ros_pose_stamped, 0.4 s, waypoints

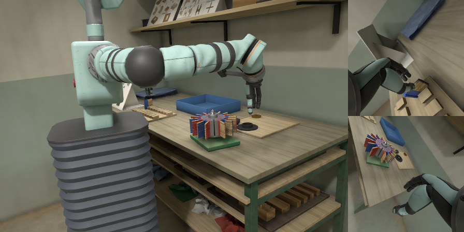R 440 -419 1069, 0 0 -100, 71 70 0, 52, tips 13 7 105, 17 72 105, 4 72 105. L 346 748 937, 0 -1 -100, 29 -96 1, 16, tips 12 -25 105, 18 -53 105, 3 -53 105. Base. Camera -17 -1131 1286, 26 93 -27, 95 -29 -8
right_pose: {position: {x: 0.4398, y: -0.4187, z: 1.0690}, orientation: {x: -0.386, y: -0.923, z: -0.002, w: 0.001}}
right_gripper: {position: 0.0523}
right_thumb: {thumb_x: 0.0127, thumb_y: 0.0070, thumb_z: 0.1047}
right_index: {index_x: 0.0174, index_y: 0.0722, index_z: 0.1053}
right_middle: {middle_x: 0.0038, middle_y: 0.0717, middle_z: 0.1052}
left_pose: {position: {x: 0.3460, y: 0.7476, z: 0.9370}, orientation: {x: 0.989, y: 0.145, z: -0.002, w: 0.005}}
left_gripper: {position: 0.0156}
left_thumb: {thumb_x: 0.0124, thumb_y: -0.0250, thumb_z: 0.1047}
left_index: {index_x: 0.0182, index_y: -0.0532, index_z: 0.1052}
left_middle: {middle_x: 0.0032, middle_y: -0.0532, middle_z: 0.1053}
base: {forward: 0.0000, left: 0.0000, turn_left: 0.000}

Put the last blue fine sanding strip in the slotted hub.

right_pose: {position: {x: 0.4395, y: -0.4191, z: 1.0689}, orientation: {x: -0.386, y: -0.923, z: -0.002, w: 0.001}}
right_gripper: {position: 0.0527}
right_thumb: {thumb_x: 0.0128, thumb_y: 0.0067, thumb_z: 0.1047}
right_index: {index_x: 0.0174, index_y: 0.0725, index_z: 0.1053}
left_pose: {position: {x: 0.3457, y: 0.7504, z: 0.9267}, orientation: {x: 0.989, y: 0.151, z: -0.002, w: 0.001}}
left_gripper: {position: 0.0155}
left_thumb: {thumb_x: 0.0122, thumb_y: -0.0251, thumb_z: 0.1047}
left_index: {index_x: 0.0181, index_y: -0.0534, index_z: 0.1052}
base: {forward: -0.0001, left: 0.0001, turn_left: 0.000}
